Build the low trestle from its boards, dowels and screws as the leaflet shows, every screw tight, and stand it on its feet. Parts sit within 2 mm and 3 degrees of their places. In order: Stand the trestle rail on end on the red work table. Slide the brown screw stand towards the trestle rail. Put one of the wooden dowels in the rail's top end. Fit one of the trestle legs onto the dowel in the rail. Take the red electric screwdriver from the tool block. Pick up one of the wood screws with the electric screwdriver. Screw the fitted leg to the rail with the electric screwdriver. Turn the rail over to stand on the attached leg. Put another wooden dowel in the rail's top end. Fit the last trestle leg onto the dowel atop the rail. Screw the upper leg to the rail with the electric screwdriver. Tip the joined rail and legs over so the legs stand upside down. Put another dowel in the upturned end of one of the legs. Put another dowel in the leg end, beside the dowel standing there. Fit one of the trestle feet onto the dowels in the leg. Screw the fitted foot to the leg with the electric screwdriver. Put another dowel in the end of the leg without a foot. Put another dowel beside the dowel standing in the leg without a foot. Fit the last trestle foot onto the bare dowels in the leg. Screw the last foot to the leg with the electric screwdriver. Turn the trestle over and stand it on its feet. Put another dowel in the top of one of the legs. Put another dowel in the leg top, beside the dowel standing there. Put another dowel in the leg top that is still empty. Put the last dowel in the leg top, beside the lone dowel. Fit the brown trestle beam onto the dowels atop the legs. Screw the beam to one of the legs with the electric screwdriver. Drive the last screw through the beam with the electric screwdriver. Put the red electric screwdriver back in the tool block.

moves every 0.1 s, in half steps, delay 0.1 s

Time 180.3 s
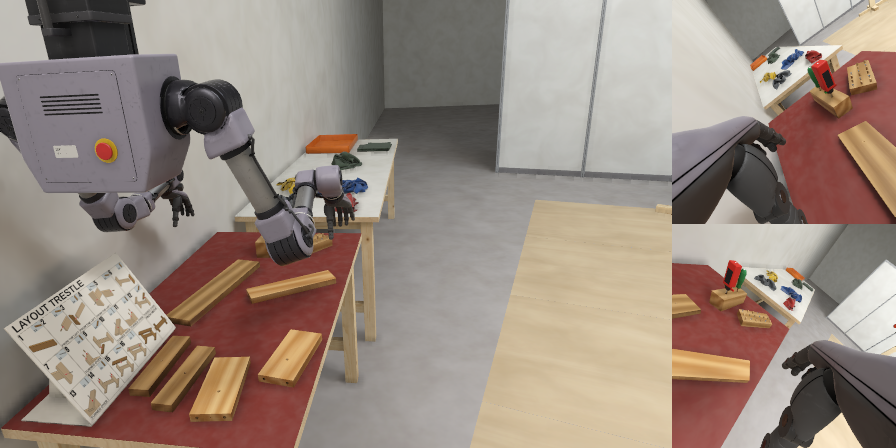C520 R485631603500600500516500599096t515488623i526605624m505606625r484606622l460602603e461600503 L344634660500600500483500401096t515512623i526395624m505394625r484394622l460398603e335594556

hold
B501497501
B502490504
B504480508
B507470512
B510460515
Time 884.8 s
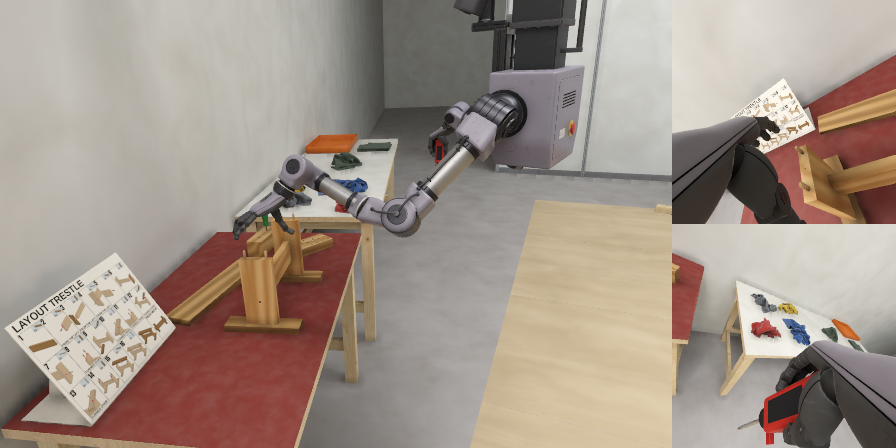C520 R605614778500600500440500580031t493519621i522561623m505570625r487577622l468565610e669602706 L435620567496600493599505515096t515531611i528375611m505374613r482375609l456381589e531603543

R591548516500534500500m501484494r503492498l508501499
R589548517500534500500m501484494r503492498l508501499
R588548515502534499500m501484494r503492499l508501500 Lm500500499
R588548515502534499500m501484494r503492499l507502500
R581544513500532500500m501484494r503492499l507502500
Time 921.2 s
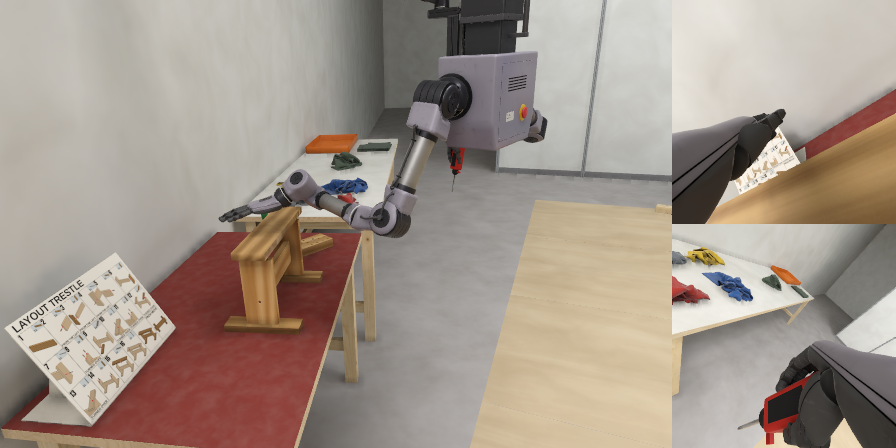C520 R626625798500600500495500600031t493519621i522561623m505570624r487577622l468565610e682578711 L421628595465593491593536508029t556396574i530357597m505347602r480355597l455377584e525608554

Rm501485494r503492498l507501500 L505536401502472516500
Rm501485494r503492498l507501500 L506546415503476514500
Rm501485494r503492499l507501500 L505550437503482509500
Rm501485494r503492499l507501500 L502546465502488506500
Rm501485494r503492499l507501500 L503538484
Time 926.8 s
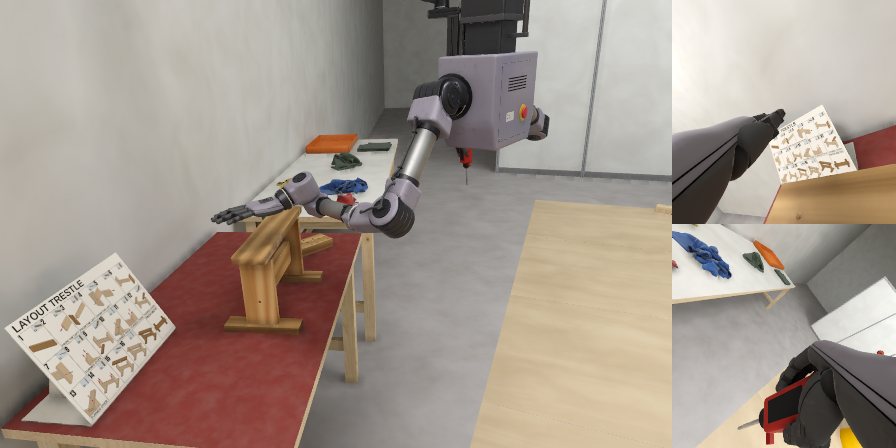C520 R633617790522597502509496600031t493519621i522561623m505570624r487577622l468565609e684576711 L421619569456588483583547531029t555396574i530357597m505347602r480355597l456378585e524596529

Rm501485494r503492499l507501500
Rm501485494r503492499l507501500
Rm501485494r503492499l507501500 B500500502
Rm501485494r503492498l507502500 B498501512
Rm501485494r503492498l507502500 B495503529
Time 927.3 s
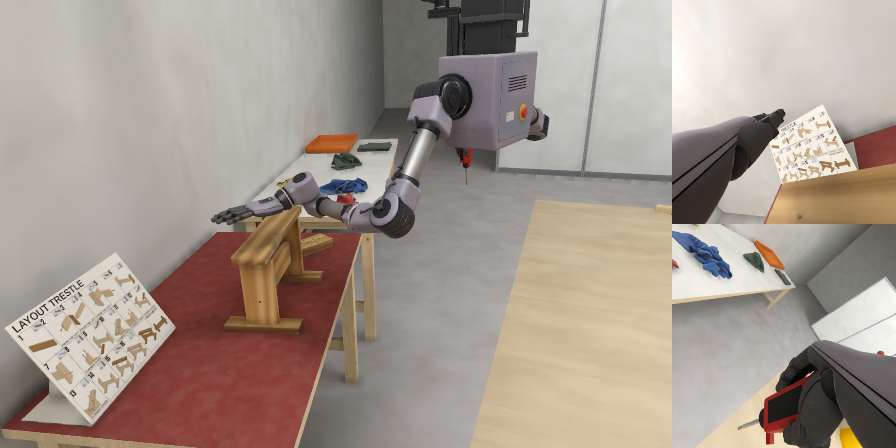C520 R633617790522597502508496600031t493519621i522561623m505570624r487577622l468565610e684576711 L421619568456588483583547531029t555396574i530357597m505347602r480355597l456378585e524597529

Rm501485494r503492499l507501500 B492504547
Rm501485494r503492499l507501500 B490505559
Rm501485494r503492499l507501500 B489506564
Rm501485494r503492498l507501499 B489506560
Rr503492498l507501499 B491504549
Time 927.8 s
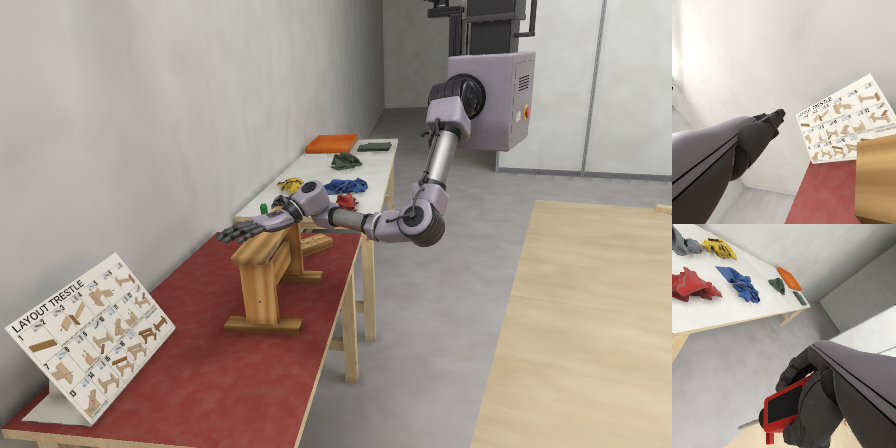C520 R600617787522597506490497599031t493519621i522561623m505570624r487577622l468565610e667576718 L434619530460588476575547546029t555396574i530357597m505347602r480355597l456378585e540596513

Rm501485494r503492498l507502500 B494502533
Rm501485494r503492499l507502500 B498501515
Rm501485494r503492499l507502500 B498502513
Rm501485494r503492499l507501500 B497504527
Rm501485494r503492498l507501500 B494506546
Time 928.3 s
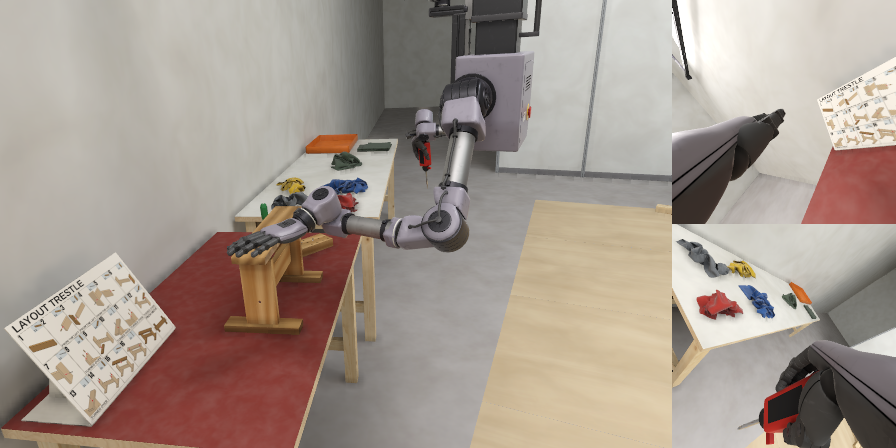C520 R584617783521597508480496598031t493519621i522561623m505570624r487577622l468565609e656576722 L443619511463588472570547553029t555396574i530357597m505347602r480355597l456378585e552596503

Rm501485494r503492498l507501500 B492507559
Rm501485494r503492499l507501500 B491508564
Rm501485494r503492499l507501500 B492507561
Rm501485494r503492499l507501500 B493507554
Rm501485494r503492498l507501500 B495505539
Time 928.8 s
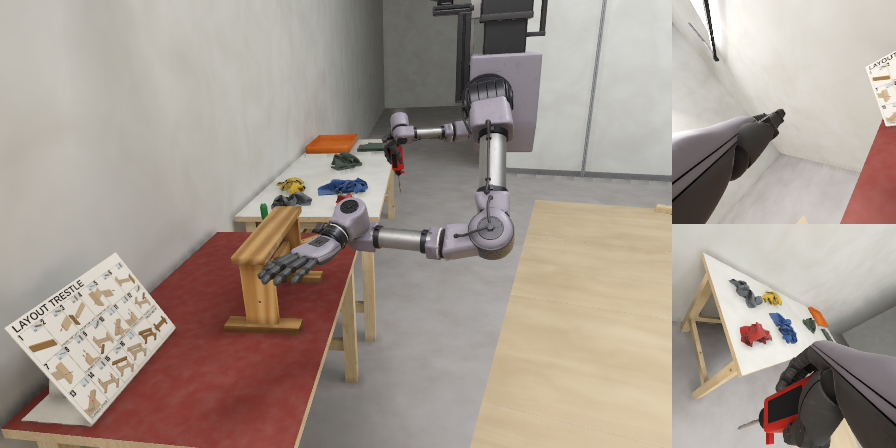C520 R549617769519597512460497592031t493519621i522561623m505570624r487577622l468565610e633576724 L468619474469588465558547567029t555396574i530357597m505347602r480355597l456378585e574596489

Rm501485494r503492498l507502500 B497503520
Rm501485494r503492498l507502500 B498501513
Rr503492499l507501500 B498503522
Rr503492499l508501499 B496506540
Rm501485495r503492499l508501499 B495509556
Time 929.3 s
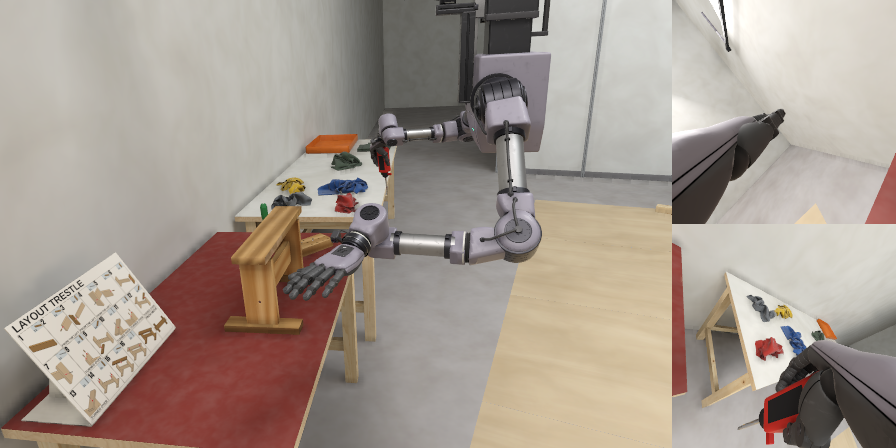C520 R534617761518597514452496588031t493519621i522561623m505570624r487577622l468565610e622576724 L481619460473588462551547572029t555396574i530357597m505347602r480355597l456378585e586596484

Rm501485495r503492498l507502500 B494511564
Rm501485494r503492498l507502500 B494511565
Rm501485494r503492498l507502500 B494509556
Rm501485494r503492499l508501500 B495506542
Rm501485494r503492499l507501500 B497504523
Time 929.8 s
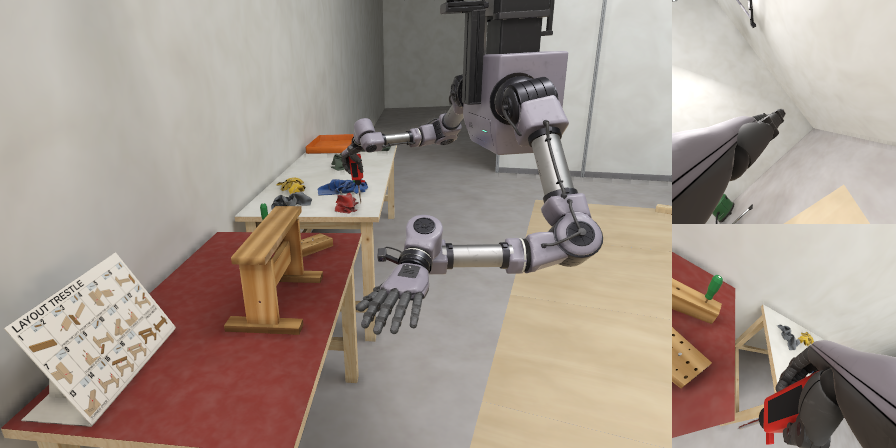C520 R503617735515597517435497576031t493519621i522561623m505570625r487577622l468565609e597576718 L514619429481588457535547581029t555396574i530357597m505347602r480355597l456378585e612596476

Rm501485494r503492499l508501500 B499502513
Rm501485494r503492499l507501500 B500503519
Rm501485494r503492498l507501500 B499506536
Rm501485494r503492498l507502500 B497510554
Rm501485494r503492498l507502500 B496512563
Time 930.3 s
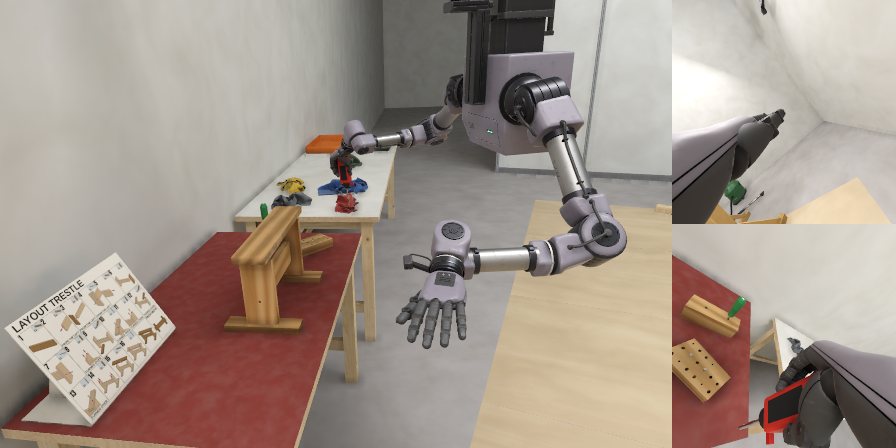C520 R490617723513597519428496569031t493519621i522561623m505570624r487577622l468565610e586576714 L531619419486588456527547584029t555396574i530357597m505347602r480355597l456378585e623597475

Rm501485494r503492499l507501500 B497512564
Rr503492499l508501500 B497510558
Rr503492499l508501499 B498508544
Rr503492498l508501499 B498505527
Rr503492498l507502500
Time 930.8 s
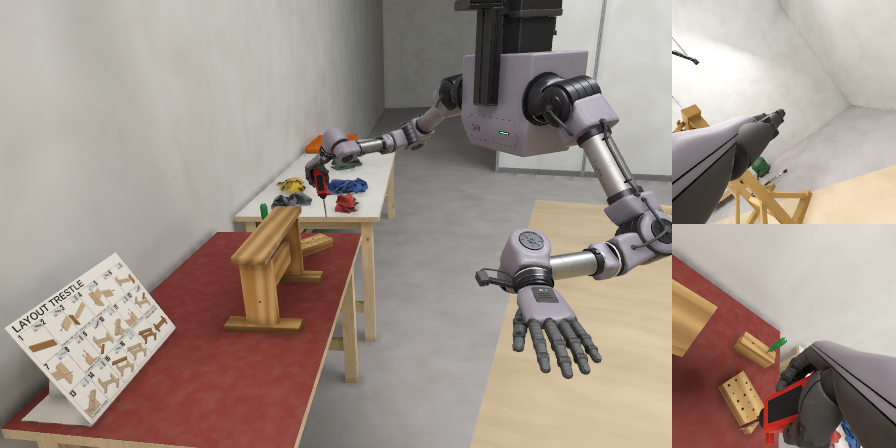C520 R469617690509597521415497553031t493519621i522561623m505570624r487577622l468565609e563576700 L568619401495588454510547588029t555396574i530357597m505347602r480355597l456378585e649596474

Rm501485494r503492498l507502500
Rm501485494r503492499l507502500
Rr503492499l508501500
Rr503492499l507501500
Rr503492498l508501500
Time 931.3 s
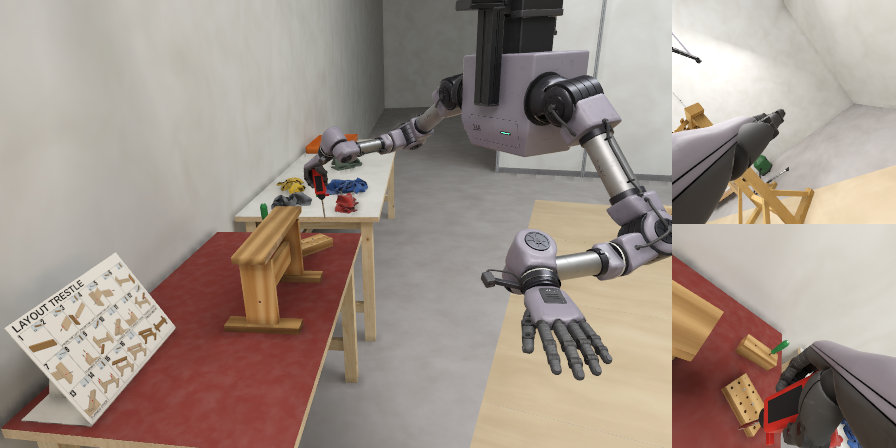C520 R468617689509597521415496553031t493519621i522561623m505570624r487577622l468565610e561576699 L569619400495588453510547588029t555396574i530357597m505347602r480355597l456378585e651597474

Rr503492498l507502500
Rm501485495r503492499l507502500
Rm501485495r503492499l507501500
Rm501485494r503492499l508501500
Rm501485494r503492498l508501500
R500506500m501485494r503492498l508501500e500508500 L500510500e500510500
R500522500m501485494r503492498l508501499e500524500 L500526500e500526500
R500540500m501485494r503492499l507502499e500540500 L500540500e500540500
R500546500m501485494r503492499l507502500e500548500 L500546500e500546500
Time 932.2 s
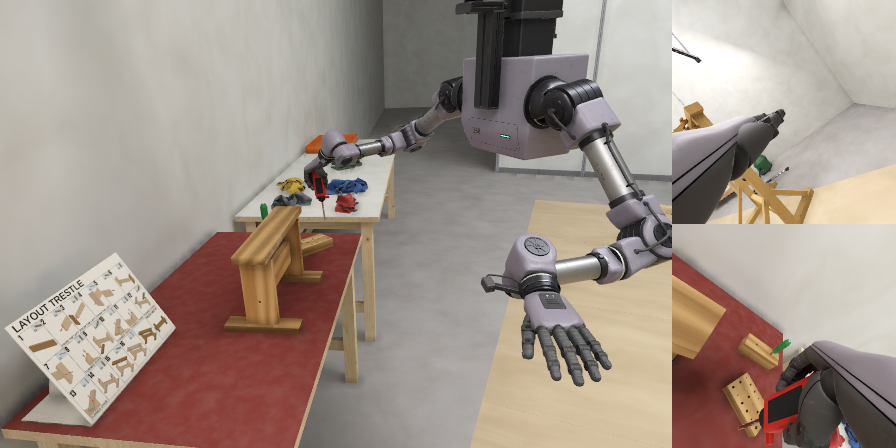C520 R468620689509597521415496553031t493519621i522561623m505570625r487577622l468564609e562578699 L570623400495588453510547588029t555396574i530357597m505347602r480355597l456378585e651599474

R498542501m501485494r503492499l507502500e499542503 L500544500e499544498
R498526501m501485494r503492498l507501500e497528503 L498530501e501532497
R498512501r503492498l508501500 L498514501
Rm501485494r503492498l507501500
Rm501485494r503492499l507502500
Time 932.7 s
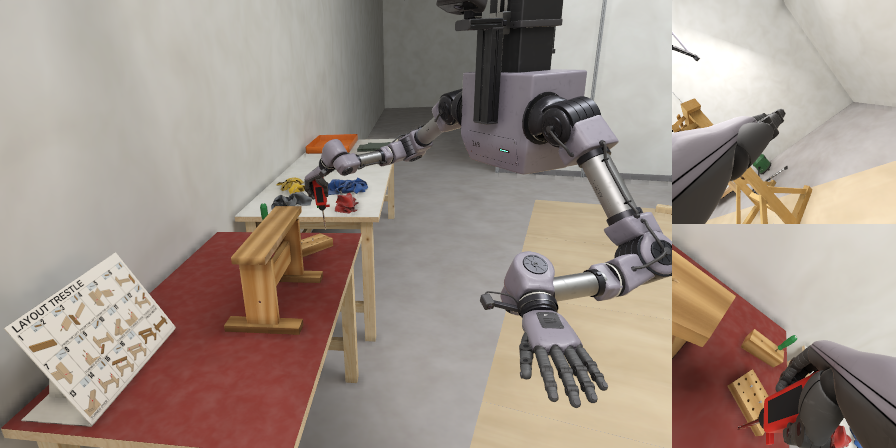C520 R468628689509597521415496553031t493519621i522561623m505570624r487577622l468565610e561587699 L569630400495588453510547588029t555396574i530357597m505347602r480355597l456378585e651608474

Rm501485494r503492499l507502500
Rm501485494r503492499l507502500
R497500503r503492499l508501500
R486506514498498501500r503492498l508501500
R472516529497496503500r503492498l508501500
R455524546495496504500r503492498l508501500
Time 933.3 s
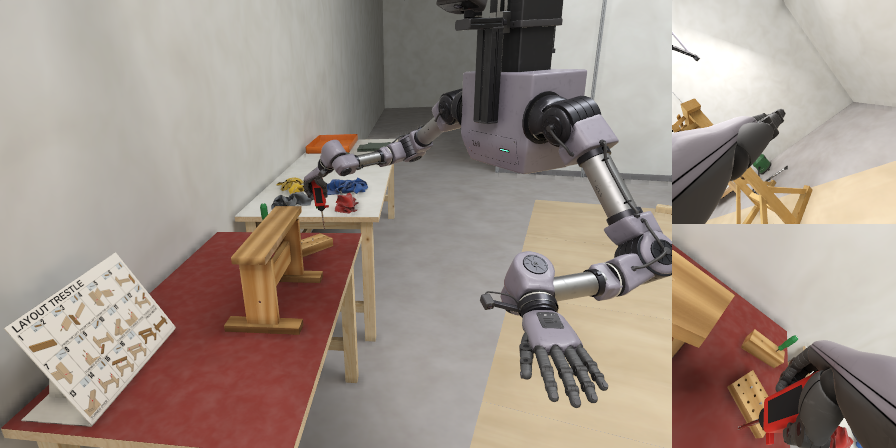C520 R466630691508598520415497552031t493519621i522561623m505570624r487577622l468565610e561588698 L570630400495588453510547588029t555396574i530357597m505347602r480355597l456378585e651608474

R443532554495494504500m501485495r503492499l508501499
R435536562496494506500m501485495r503492499l508501499 L500500500
R436538564496494508500m501485494r503492499l507502500
R444534556496494508500m501485494r503492498l507502500
R453530547496494508500m501485494r503492498l507502500
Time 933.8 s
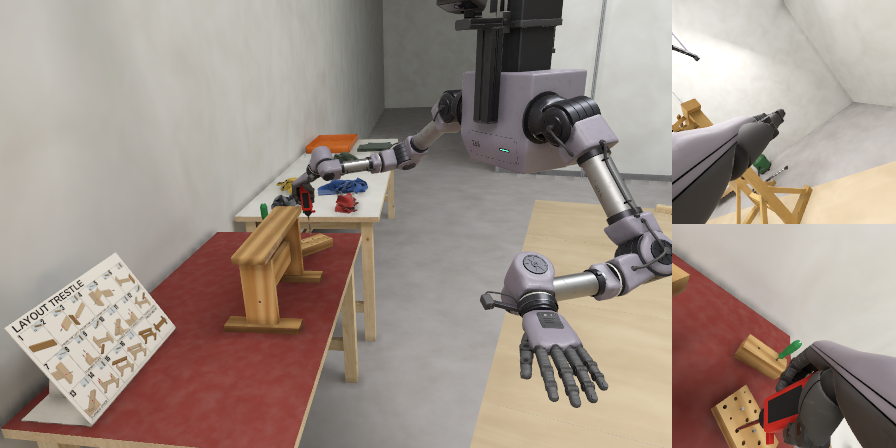C520 R452639706504599515412496548031t493519621i522561623m505570625r487577622l468565609e555593691 L570631400495588453510547588029t555396574i530357597m505347602r480355597l456378585e651608474

R465518534m501485494r503492498l508501500
R480510520499498504500m501485494r503492499l508501500
R491502510m501485494r503492499l508501500
R497500503m501485494r503492499l507502500
R498498501m501485494r503492499l507502500
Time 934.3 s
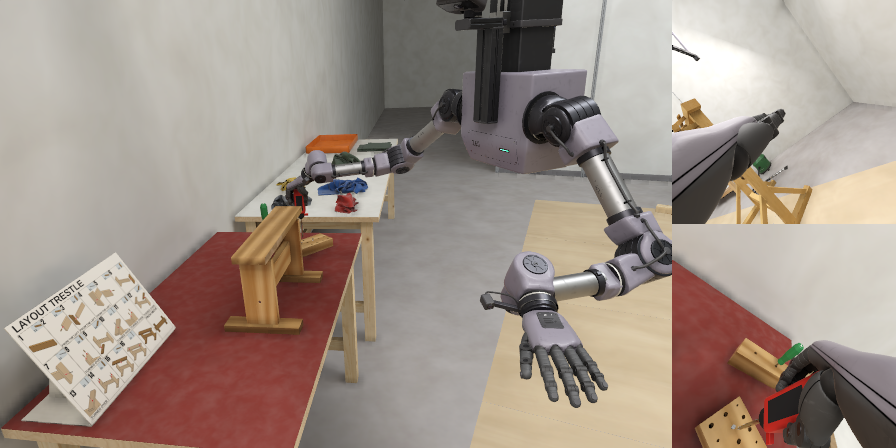C520 R445643712500599513411494546031t493519621i522561623m505570625r487577622l468565610e549595686 L570631400495588453510547588029t555396574i530357597m505347602r480355597l456378585e651608474

Rm501485494r503492498l507502500
Rr503492498l508501500
Rr503492498l508501500
Rm501485495r503492499l508501499
Rm501485495r503492499l508501499
Rm501485494r503492499l507502500
Rm501485494r503492498l507502500
Rm501485494r503492498l507502500
R499496503m501485494r503492499l508501500
Rm501485494r503492499l508501500
Rm501485494r503492499l508501500
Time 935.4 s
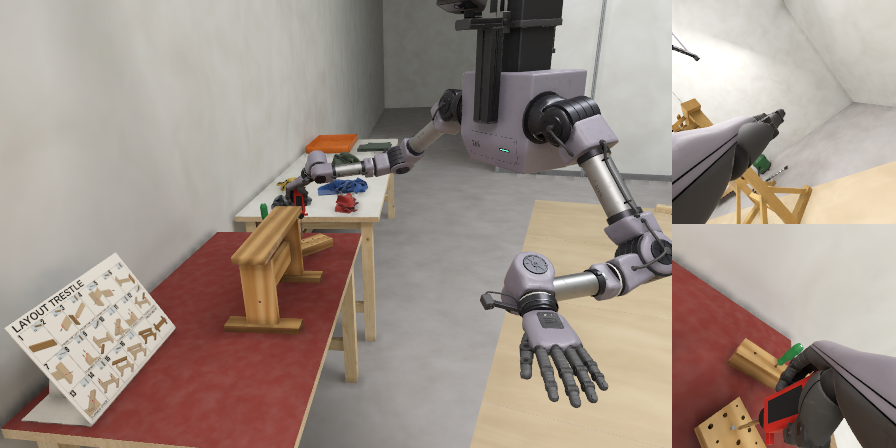C520 R445643712500599513411493546031t493519621i522561623m505570625r487577622l468565609e549595686 L570631400495588453510547588029t555396574i530357597m505347602r480355597l456378585e651608474

Rm501485494r503492498l507502500
Rm501485494r503492498l507502500
R497504497502500499500m501485494r503492498l507502500
R493512492506500500500r503492499l508501500
R492518490r503492499l508501500
R496520495r503492499l508501500
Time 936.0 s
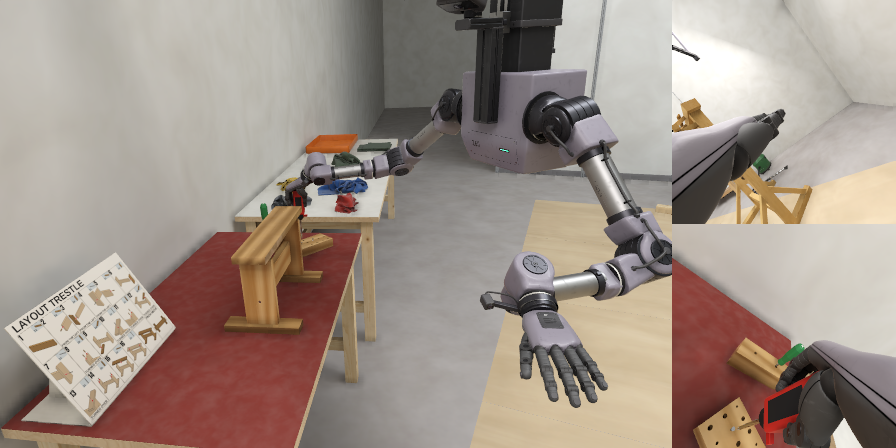C520 R444645711500599516411492546031t493519621i522561623m505570624r487577622l468565610e548597684 L570631400495588453510547588029t555396574i530357597m505347602r480355597l456378585e651608474

R498516501502500499500m501485495r503492498l508501499
R501512502m501485495r503492498l508501499
R500510500m501485494r503492499l507502500
R500510500m501485494r503492499l507502500
R498508501m501485494r503492499l507502500
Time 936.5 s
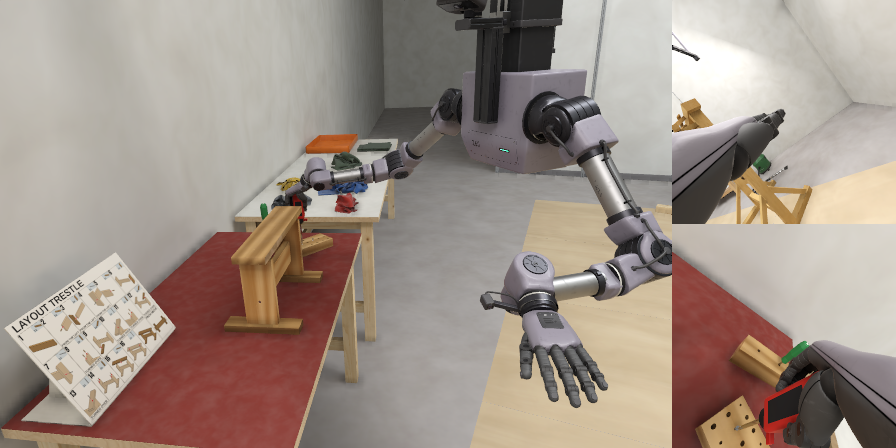C520 R444649711500599517411492545031t492519621i522561623m505570625r487577622l468565609e547599681 L570631400495588453510547588029t555396574i530357597m505347602r480355597l456378585e651608474

R500512500t519548484m501485495r503492498l508501500
R502510499m501485495r503492498l507501500
R504512499m501486495r503492499l508501500
R504514499r503492499l507501500
Rr503492499l507501500
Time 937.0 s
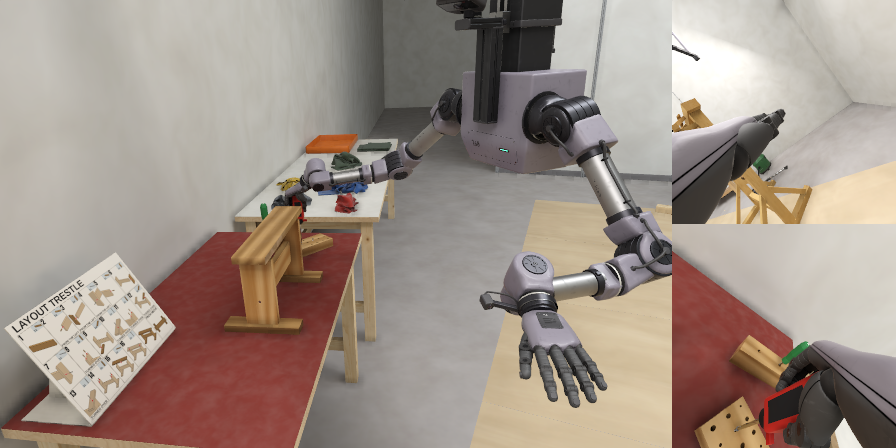C520 R443649711500599517411492545031t492519621i522561623m505570624r487577622l468565610e547599680 L569631400495588453510547588029t555396574i530357597m505347602r480355597l456378585e651608474

Rm501485495r503492499l507501500
Rm501486495r503492499l507501500
R506508500m501486495r503492499l507501500
R506502500m501486495r503492498l507501500
R504492501m501485495r503492498l507501499
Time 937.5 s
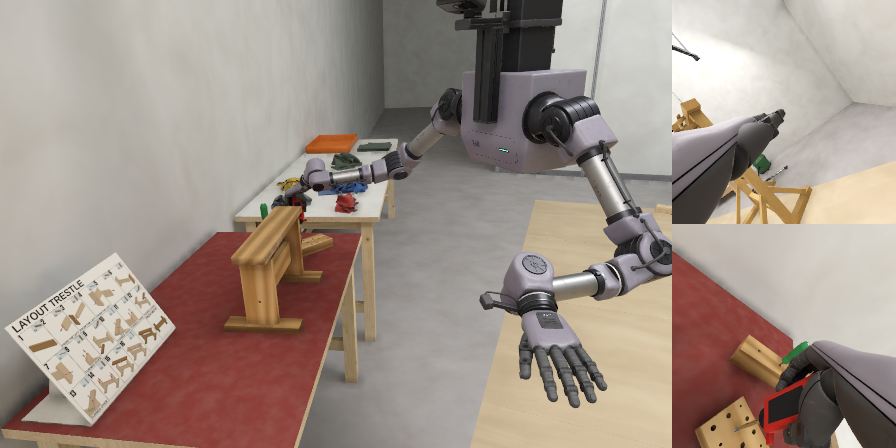C520 R444649711500599517411492545031t492519621i522561623m505570624r487577622l468565610e547599680 L569631400495588453510547588029t555396574i530357597m505347602r480355597l456378585e651608474

R502482499m501485495r503492499l507501499
R500466500m501485494r503492499l507502500
R498456501m501485494r503492499l507502500
R498454501m501485494r503492498l507502500
R498454501m501485494r503492498l508501500
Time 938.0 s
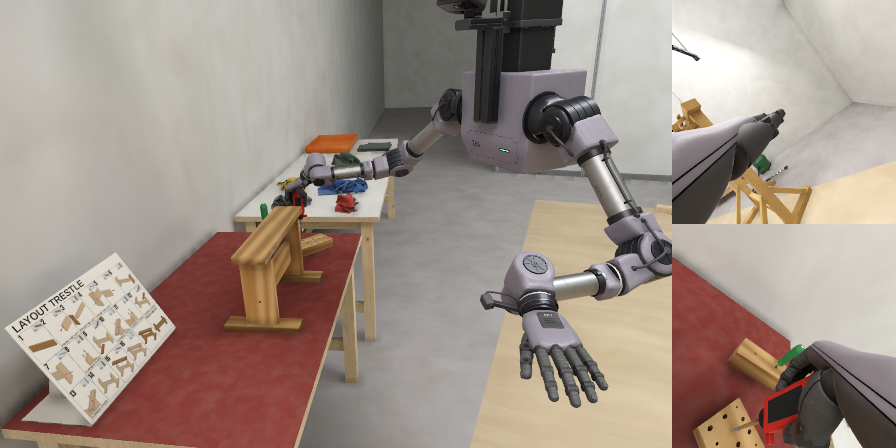C520 R444643711500599517411492546031t493519621i522561623m505570625r487577622l468565609e548597683 L570631400495588453510547588029t555396574i530357597m505347602r480355597l456378585e651608474

R498462501m501485494r503492498l508501500
R499472503m501485494r503492499l508501500
R500486500m501485494r503492499l507502500
Rm501485494r503492499l507502500
R500496500m501485494r503492498l508502500
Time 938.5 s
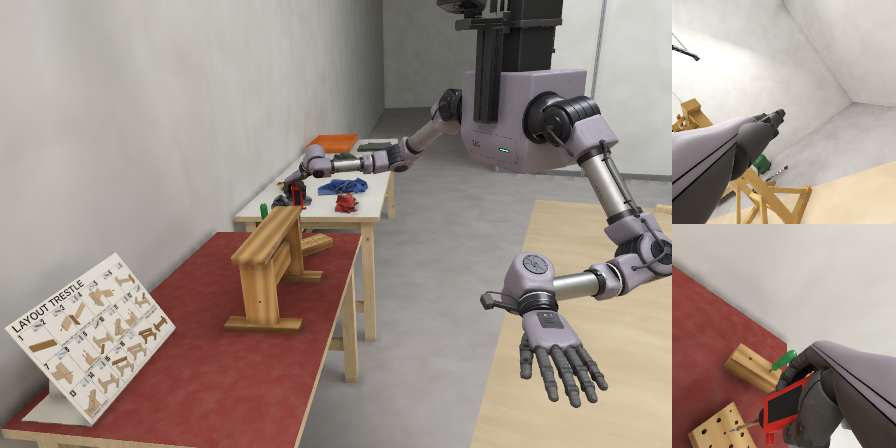C520 R444636711500599516411492546031t493519621i522561623m505570625r487577622l468565610e548594686 L570631400495588453510547588029t555396574i530357597m505347602r480355597l456378585e651608474

Rm501485494r503492498l508501500
Rm501485494r503492498l508501500
Rm501485495r503492499l508501500
R499494498500498500500m501485495r503492499l508501499
R497478486500492500500m501485494r503492499l508502499
R495458474502484499500t518548483m501485494r503492498l507502500
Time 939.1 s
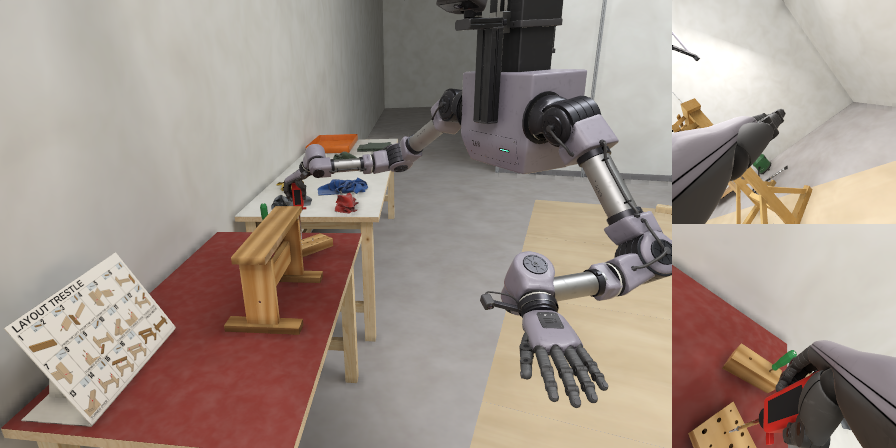C520 R444636711500599516411492545031t493519621i522561623m505570625r487577622l468565610e548594687 L570631400495588453510547588029t555396574i530357597m505347602r480355597l456378585e651608474

R491434458502476499500m501485494r503492498l507502500
R489418446503470497500m501485494r503492498l508501500
R489410440503466497500m501485494r503492499l508501500
R490410438501464497500m501485494r503492499l508502500
R494408436501464497500m501485494r503492499l508502500
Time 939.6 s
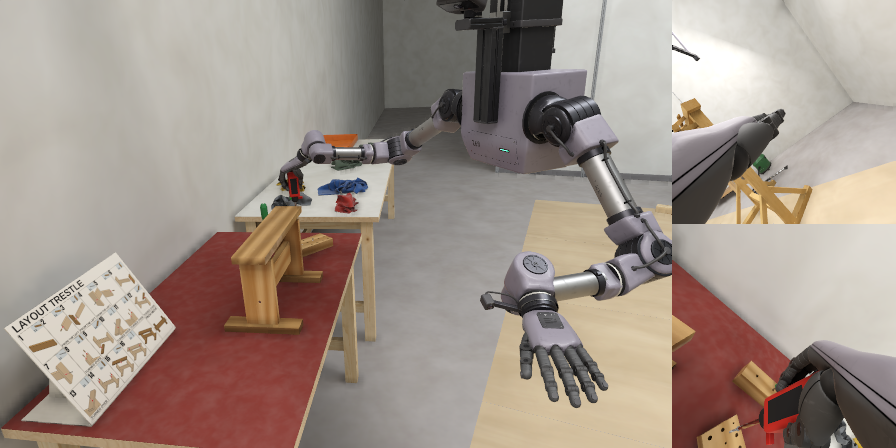C520 R442619699497598518403493525031t493519621i522561623m505570625r487577622l468565609e548587692 L570631400495588453510547588029t555396574i530357597m505347602r480355597l456378585e651608474

R495404434501462497500m501485494r503492498l508502500
R496406436501462497500m501485494r503492498l508501500
R499408439499462498500r503492498l508501500
R501410438500462500500r503492499l508501500
R504414439500462500500r503492499l508501500
